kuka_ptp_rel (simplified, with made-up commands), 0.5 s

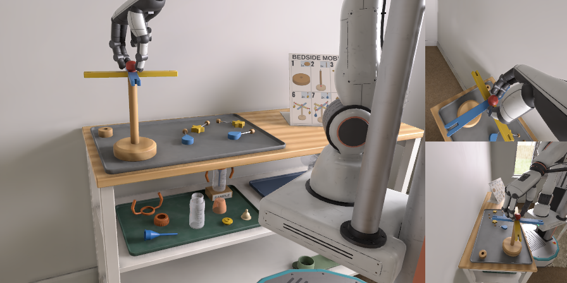R joints -32 -2 95 -39 63 19, 606 257 274, 0 0 -100, 100 6 0, 35, tips 21 38 177, 33 95 178, 9 95 178, -14 57 94, -30 56 85. Torso joints 325. Camera -208 819 431, 62 -69 -36, -73 -68 4

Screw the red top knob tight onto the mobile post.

PTP_REL {A1 -0.11, A2 -0.13, A3 -0.02, A4 0.07, A5 0.16, A6 -0.03}
GRIP(35.6)
